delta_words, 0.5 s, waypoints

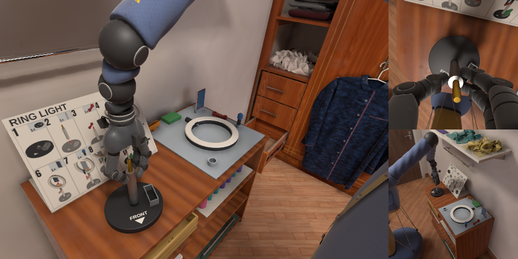R -149 463 450, 1 100 0, 55 -1 84, 18, tips 0 -20 177, 15 20 179, -15 20 179. Base. Camera 617, 4 56 83, 100 -7 0

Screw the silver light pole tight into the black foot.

R left 1 down 1 away 1 cw 42 close 17t500517493i500485494m500486495 B500500500
